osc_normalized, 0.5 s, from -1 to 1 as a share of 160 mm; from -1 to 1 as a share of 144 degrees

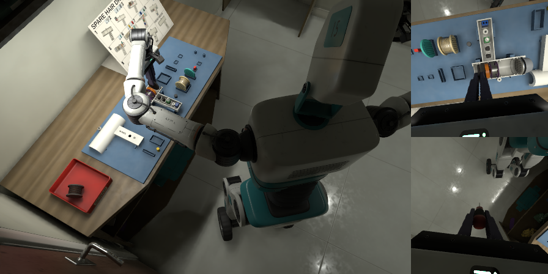R 331 -359 290, 0 0 -100, 20 98 0, 29. L 540 455 101, 0 0 -100, -79 61 0, 5. Base. Camera -255 363 1091, 43 -8 -90, -19 -98 0

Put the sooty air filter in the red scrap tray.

[0.000, 0.000, 0.000, 0.000, 0.000, 0.000, 1.00, -0.395, 0.342, 0.361, -0.003, -0.001, 0.034, 1.00, 0.000, 0.000, 0.000]
